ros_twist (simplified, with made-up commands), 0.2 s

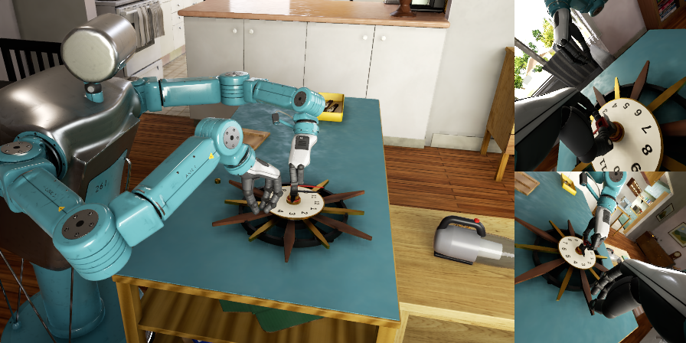R 618 -101 143, 0 0 -100, 71 70 0, 7, tips 15 36 124, 24 58 125, 6 57 125. L 671 97 89, -1 0 -100, -7 100 0, 6, tips 18 -31 107, 18 -61 108, 7 -45 63. Base. Camera 772 -893 655, -18 87 -47, 98 21 1

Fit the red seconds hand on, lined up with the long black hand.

right_twist: {linear: {x: 0.000, y: 0.000, z: 0.000}, angular: {x: 0.00, y: 0.00, z: 0.00}}
right_gripper: {position: 0.006}
right_thumb: {thumb_x: 0.000, thumb_y: 0.000, thumb_z: 0.000}
right_index: {index_x: 0.000, index_y: 0.000, index_z: 0.000}
right_middle: {middle_x: 0.000, middle_y: 0.000, middle_z: 0.000}
left_twist: {linear: {x: 0.000, y: 0.000, z: -0.022}, angular: {x: 0.00, y: 0.00, z: 0.00}}
left_gripper: {position: 0.000}
left_thumb: {thumb_x: 0.000, thumb_y: 0.000, thumb_z: 0.000}
left_index: {index_x: 0.000, index_y: 0.000, index_z: 0.000}
left_middle: {middle_x: 0.000, middle_y: 0.000, middle_z: 0.000}
cmd_vel: {linear: {x: 0.000, y: 0.000}, angular: {z: 0.00}}
